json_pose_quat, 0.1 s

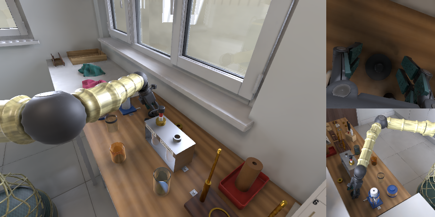R 896 -481 34, 38 -12 -92, -30 -95 1, 82. Camera 299 -979 572, 67 48 -56, 61 -79 4
{"arm": {"position": [0.896, -0.481, 0.034], "rotation": [0.033, 0.968, -0.146, 0.201], "gripper": 0.082}}

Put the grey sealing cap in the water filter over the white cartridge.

{"arm": {"position": [0.896, -0.481, 0.028], "gripper": 0.050}}
